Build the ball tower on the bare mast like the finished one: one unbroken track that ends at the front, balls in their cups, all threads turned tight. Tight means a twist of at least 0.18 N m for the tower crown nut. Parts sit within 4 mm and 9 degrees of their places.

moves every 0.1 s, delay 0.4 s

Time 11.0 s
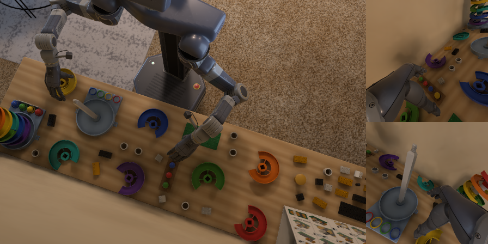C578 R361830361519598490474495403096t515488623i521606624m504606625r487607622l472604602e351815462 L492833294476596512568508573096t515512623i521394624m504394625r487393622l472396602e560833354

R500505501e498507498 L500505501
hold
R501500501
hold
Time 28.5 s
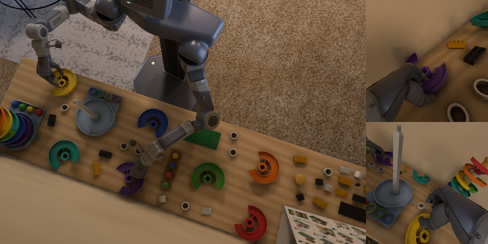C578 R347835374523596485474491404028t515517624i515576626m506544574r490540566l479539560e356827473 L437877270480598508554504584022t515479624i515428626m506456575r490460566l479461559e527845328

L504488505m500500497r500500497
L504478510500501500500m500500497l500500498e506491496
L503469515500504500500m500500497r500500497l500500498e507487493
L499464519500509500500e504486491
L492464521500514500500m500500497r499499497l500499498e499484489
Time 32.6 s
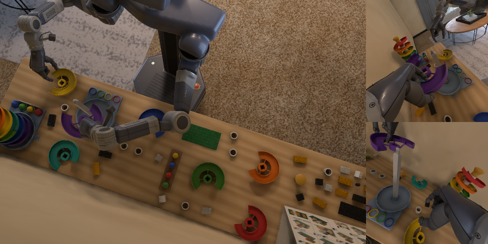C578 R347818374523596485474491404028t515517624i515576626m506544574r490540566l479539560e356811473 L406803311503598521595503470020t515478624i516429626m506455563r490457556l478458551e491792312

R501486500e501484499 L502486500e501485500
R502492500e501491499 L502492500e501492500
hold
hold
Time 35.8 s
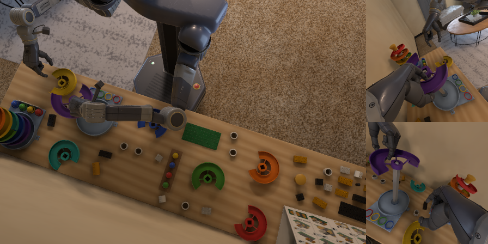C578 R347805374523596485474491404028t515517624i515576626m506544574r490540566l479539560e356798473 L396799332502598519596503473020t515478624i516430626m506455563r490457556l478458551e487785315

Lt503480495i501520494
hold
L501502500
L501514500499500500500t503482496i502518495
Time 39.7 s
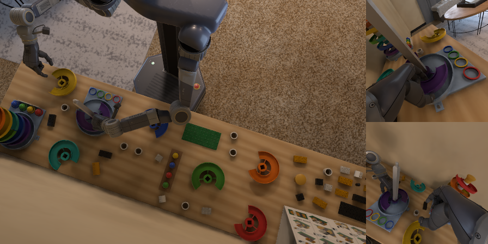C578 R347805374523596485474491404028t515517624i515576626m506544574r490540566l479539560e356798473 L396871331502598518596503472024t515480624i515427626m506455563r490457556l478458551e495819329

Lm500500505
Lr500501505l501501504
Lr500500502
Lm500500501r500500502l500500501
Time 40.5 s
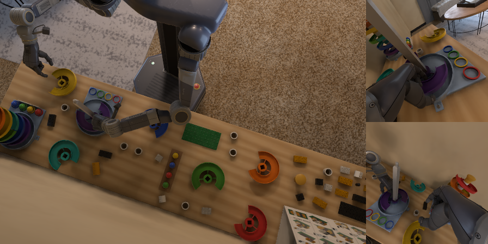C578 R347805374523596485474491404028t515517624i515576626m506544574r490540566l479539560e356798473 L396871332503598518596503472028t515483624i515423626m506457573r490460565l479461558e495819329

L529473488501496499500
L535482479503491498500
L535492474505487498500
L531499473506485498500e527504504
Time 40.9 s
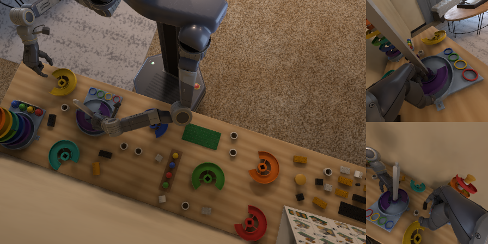C578 R347805374523596485474491404028t515517624i515576626m506544574r490540566l479539560e356798473 L398865331502598518596503472028t515483624i515423626m506457574r490459566l479461560e497817327

L528503473506485499500e523504505
L526505473506485499500e520505506
R501499501 L526505474506484499500e518505507
L526505474506484499500
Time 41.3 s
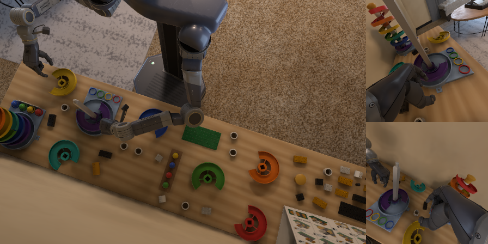C578 R347805374523596485474491404028t515517624i515576626m506544574r490540566l479539560e356798473 L411857323502598522599502485028t515483624i515424626m506457574r490459566l479461560e509818326

L526505474506485500500
L526505474506485501500
L526505474506485501500
L526506474506485501500
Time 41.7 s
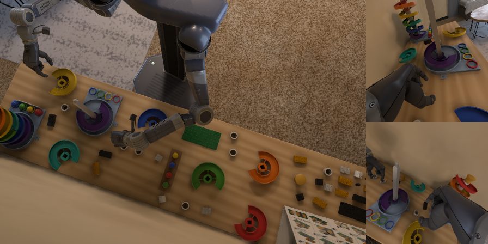C578 R347805374523596485474491404028t515517624i515576626m506544574r490540566l479539560e356798473 L423858311497595531600500509028t515483624i515424626m506457574r490459566l479461560e519820329

L524505476505485501500e511501505
L520504480504487501500
L515502486503492501500
L507501493502496501500
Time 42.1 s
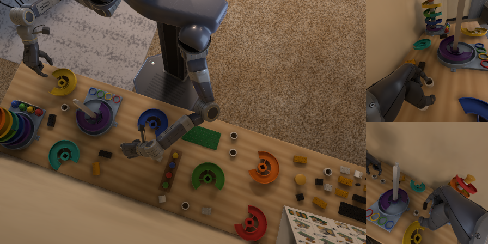C578 R347805374523596485474491404028t515517624i515576626m506544574r490540566l479539560e356798473 L434861299488592538595499532028t515483624i515424626m506457574r490459566l479461560e526823334

L502500498
hold
L501499501
hold
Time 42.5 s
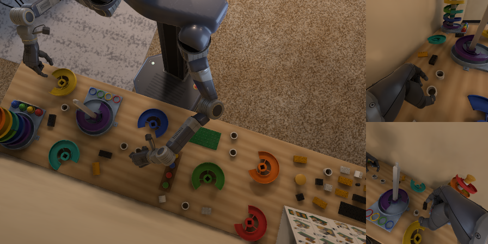C578 R347805374523596485474491404028t515517624i515576626m506544574r490540566l479539560e356798473 L442863290479588542587498549028t515483624i515424626m506457574r490459566l479461560e530824336

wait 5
L500500501
hold
hold
hold
L497512504t500503500i500497500
L493525506
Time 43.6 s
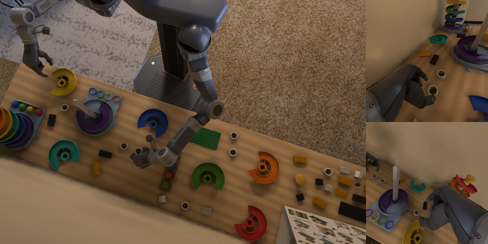C578 R347805374523596485474491404028t515517624i515576626m506544574r490540566l479539560e356798473 L442863290478588542586498550028t515483624i515424626m506457574r490459566l479461560e530824336

L494527506
L497523503
L499517501
L500512501
L501507501
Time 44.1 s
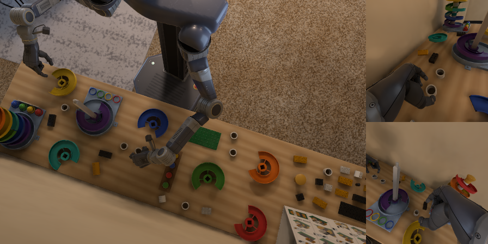C578 R347805374523596485474491404028t515517624i515576626m506544574r490540566l479539560e356798473 L441867291478588542586498550029t515484624i515422626m506457574r490459566l479461560e528826338

hold
hold
hold
Lt500494500i500505500
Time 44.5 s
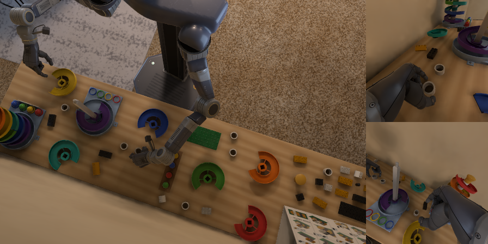C578 R347805374523596485474491404028t515517624i515576626m506544574r490540566l479539560e356798473 L440877292478588542587498550032t515486624i515421625m506457574r490459566l479461560e526828339

hold
Li500505500
Lt500496500i500506500
Lt500496500i500506500
Li500506500
Lt500499500i500502500
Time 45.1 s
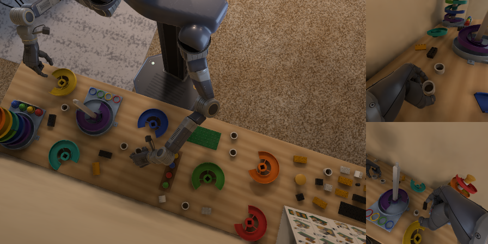C578 R347805374523596485474491404028t515517624i515576626m506544574r490540566l479539560e356798473 L440877292478588542586498550026t515482624i515424626m506457574r490459566l479461560e525828339

Lt501495499i501506499m500500499r500500499l500500499
Lt501490498i501510497m500500497r500500497l501500497
Lt501488498i501512497
L500495499m500500497r500500497e501496495
L498488495t500488498i501511498m500500497r500500497l501500497e501492491
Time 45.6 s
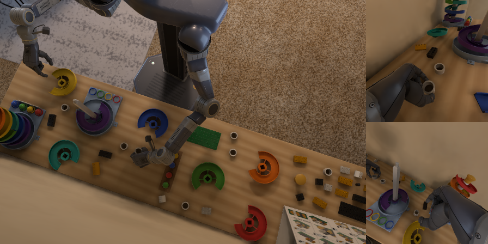C578 R347805374523596485474491404028t515517624i515576626m506544574r490540566l479539560e356798473 L440877292478588542586498550021t515479625i515429626m506457574r490459566l479461560e525828339

L495479493500499500500m500500497
L490470493500498500500m500500497r500500497
L485462498500496500500i502512497m500500497r500500497l500500498
L481458507500493500500
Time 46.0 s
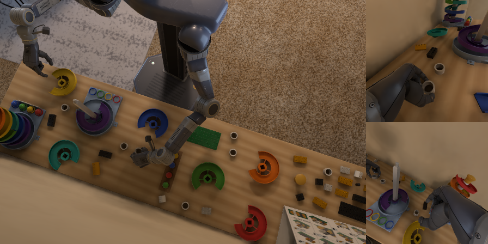C578 R347805374523596485474491404028t515517624i515576626m506544574r490540566l479539560e356798473 L439877291478588542587498550019t515478624i515431625m506457571r490460563l479461557e526827339

L478457516500490500500m500500497r500499497l500499498e503493494
L476458521500489500500
L476459523500488500500
L476460525500488500500m500499498r499499499l500499499
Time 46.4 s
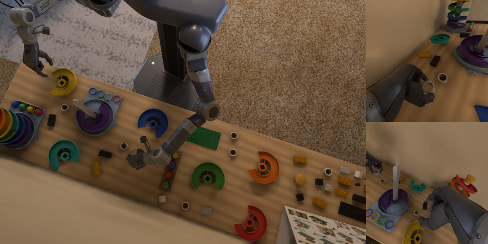C578 R347805374523596485474491404028t515517624i515576626m506544574r490540566l479539560e356798473 L435864289477588541585497553019t515478624i515430625m507456567r490460560l480461554e525823334

L475461525500488501500
L475461525500488501500
L476460525501488500500t501488498r500499499l500499499e478484482
L476460525501488500500e473480481
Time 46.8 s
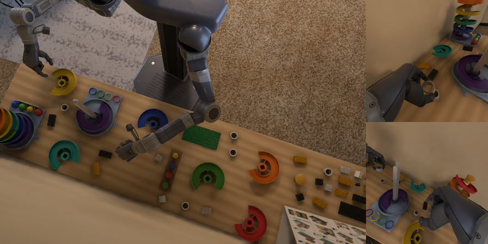C578 R347805374523596485474491404028t515517624i515576626m506544574r490540566l479539560e356798473 L424846297471588536575497566019t515478624i515431625m507456564r491459557l479460552e525821331

L475460525500487500500e467478482
L475461525500487500500e461476484
L476461525500488501500e458473487
L476460525501488501500e456470490
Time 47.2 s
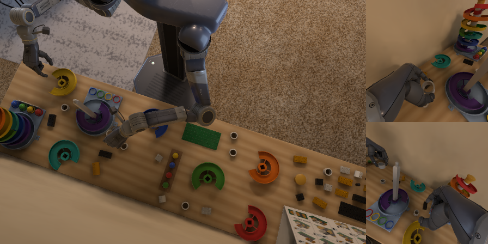C578 R347805374523596485474491404028t515517624i515576626m506544574r490540566l479539560e356798473 L413828308465588530562498579020t515478624i515431625m507455563r490458556l479459551e518816326

L476461525501488500500e452467494
L477463524500489500500e453467499
L481468520500490500500
L487476515500493500500
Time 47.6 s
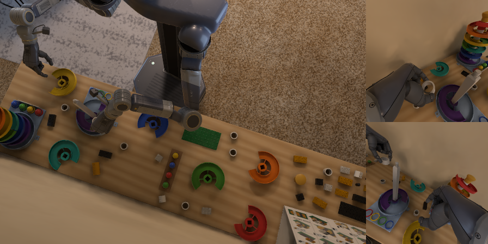C578 R347805374523596485474491404028t515517624i515576626m506544574r490540566l479539560e356798473 L401811318459588523546498589020t515478625i515431625m507455563r490458556l478459551e502805319

L493485509500496500500
L497493504
L500497502500499501500
L501499501t502487497i501511498r500499500
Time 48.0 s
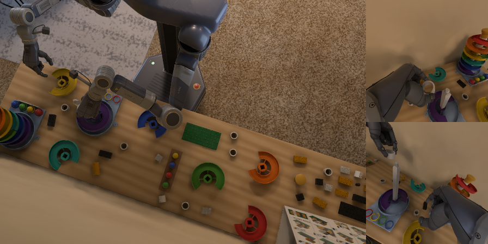C578 R347805374523596485474491404028t515517624i515576626m506544574r490540566l479539560e356798473 L391796327456588517531498595020t515478625i515431625m507455563r490458556l478459551e482791318

hold
hold
hold
hold
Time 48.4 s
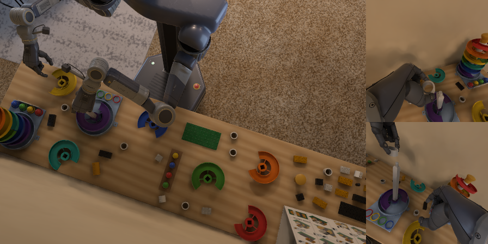C578 R347805374523596485474491404028t515517624i515576626m506544574r490540566l479539560e356798473 L388791331455588514525498597020t515478625i515431625m507455563r490458556l478459551e477787319

Lt501489498i502513497
hold
hold
L495501507
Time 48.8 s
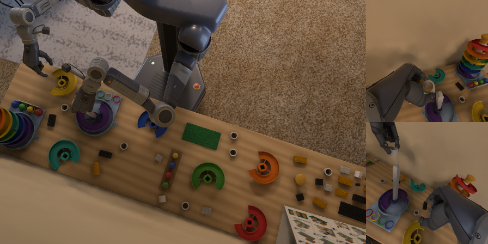C578 R347805374523596485474491404028t515517624i515576626m506544574r490540566l479539560e356798473 L388791331455588514525498597019t516477624i515430626m507455563r490457556l478459551e477788319

L489503513
L488503513499500499500
L491502510
L495501507500500500500
L498501504
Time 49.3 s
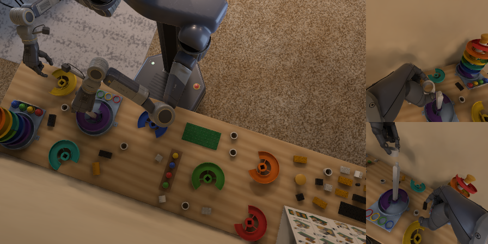C578 R347805374523596485474491404028t515517624i515576626m506544574r490540566l479539560e356798473 L387791331455588514525498597019t516477624i515430626m507455563r490457556l478459551e475788320

L500505502e500500500
L501509501
L501512501
L501515501
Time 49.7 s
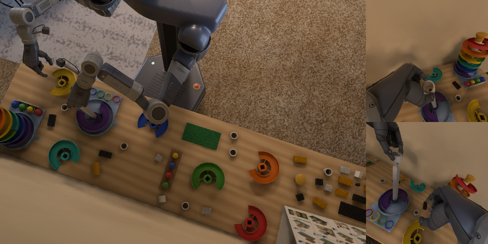C578 R347805374523596485474491404028t515517624i515576626m506544574r490540566l479539560e356798473 L382793336456589513525498597019t516477624i515430626m507455563r490457556l478459551e470787322

L502516500
L502519500
L502531500e509517501
L502544500e513523502
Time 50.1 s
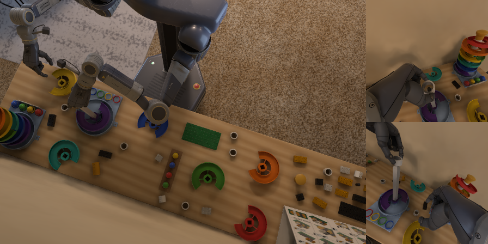C578 R347805374523596485474491404028t515517624i515576626m506544574r490540566l479539560e356798473 L382796337456589514525498597019t516477624i515430626m507455563r490457556l478459551e471789322

L501551500t499489497e514528505
L501553501e514528507
L502554501e514527508
L502553500e514525509
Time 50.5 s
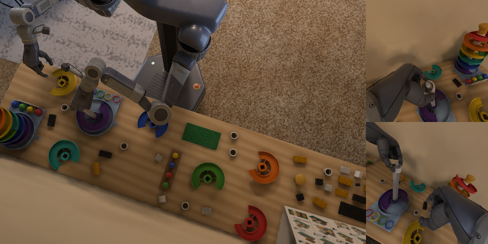C578 R347805374523596485474491404028t515517624i515576626m506544574r490540566l479539560e356798473 L382807337456589514525498597019t516477624i515430626m507455563r490457556l478459551e474795323

L502553500t501489498e512523510
L502553500e511521511
L501551500e509520511
L501546501e507517511
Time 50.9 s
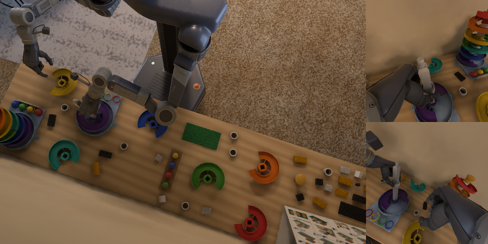C578 R347805374523596485474491404028t515517624i515576626m506544574r490540566l479539560e356798473 L381831337456589514526498597019t514477624i515430626m507455563r490457556l478459551e480807325

L502536501e504512509
L502525500e502508506
L502513500
hold
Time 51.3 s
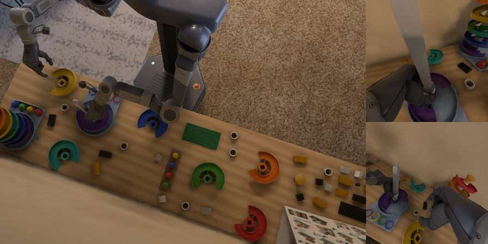C578 R347805374523596485474491404028t515517624i515576626m506544574r490540566l479539560e356798473 L381854337456589514526498597019t514478624i515430625m507455563r490457556l478459551e485817330

hold
hold
Lt502488498i501512497
Lt501494499i500506499
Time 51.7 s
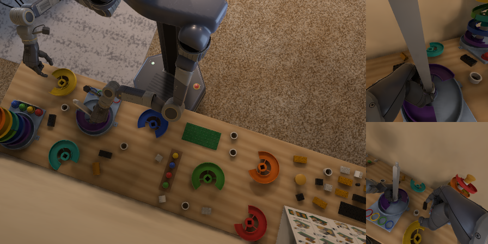C578 R347805374523596485474491404028t515517624i515576626m506544574r490540566l479539560e356798473 L382866337456589514526498597019t515478624i515430625m507455563r490457556l478459551e487821333

Lt499500500i501500500
Lt499502500i500498500
Lt499503500i500498500
Lt500504500i500497500
Li500497500
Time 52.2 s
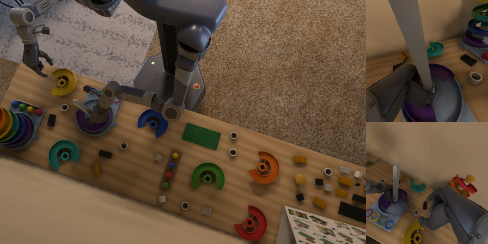C578 R347805374523596485474491404028t515517624i515576626m506544574r490540566l479539560e356798473 L382866337456589514525498597020t516478624i515430625m507455563r490457556l478459551e487821333

Lt500501500i500497500m500501503r500501502l500501501
Lm500500506r500500504l500501503
Lt500501500m500500507r500501504l501502506
Lt500501500m500500506r500502507l500500504
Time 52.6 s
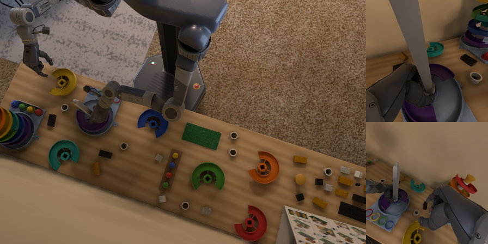C578 R347805374523596485474491404028t515517624i515576626m506544574r490540566l479539560e356798473 L382866337456589514525498597024t515481624i515427626m507455563r490457556l478459551e487821333

Lm500501505r500502505l500501502
Lm500501504r500500503l500500502
Lr500500502
hold
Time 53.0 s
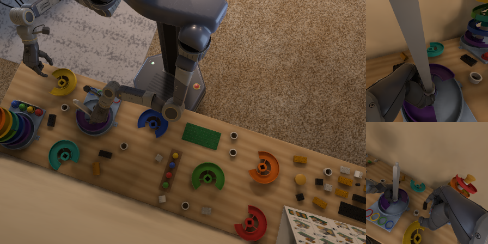C578 R347805374523596485474491404028t515517624i515576626m506544574r490540566l479539560e356798473 L382866337456589514525498597027t515482624i515424626m507456568r490457559l478460554e487821333

Ll500500502
Lr500501501
hold
L500499500l501500501
hold
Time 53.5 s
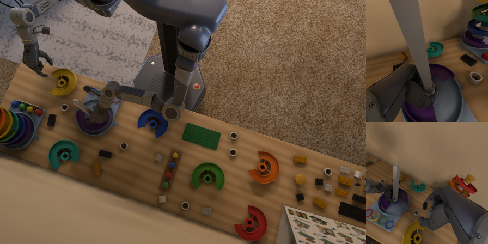C578 R347805374523596485474491404028t515517624i515576626m506544574r490540566l479539560e356798473 L382866337456589514525498597027t515483624i515424626m507457574r490459565l478461558e487821333

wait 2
Rt500497500i500502500 L504490500
L509480499
Rt500498500 L518472498e513495491
L527469496e520494489
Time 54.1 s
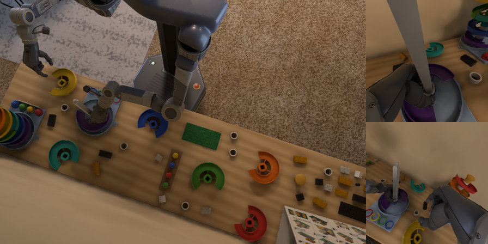C578 R347805374523596485474491404028t515517624i515576626m506544574r490540566l479539560e356798473 L381866337456589514526498597027t515483624i515424626m507457574r490460566l479461559e487821333

L535470492499502499500e529495489
R504500500 L540473489499504499500e536495489
R513506497500498500500 L543477486499505498500e541494490
R524512493500495500500 L545480484498505497500e544493493
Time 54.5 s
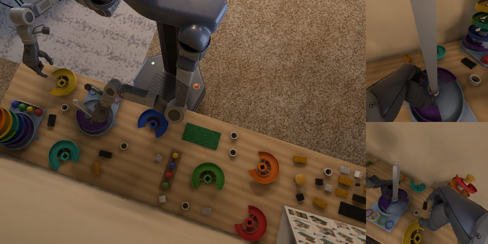C578 R347805374523596485474491404031t515515624i515578626m506544574r490540566l479539560e356798473 L387857336455588514525498597027t515483624i515424626m507457574r490460566l479461559e490820331

R535518489501493501500 L545481482498506498500e547490496
R543522486501492501500 L545483482498506498500e549488498
R547524485501491501500 L546483482498506497500e549486501
R547524485500490501500 L545483482498507497500e549484505
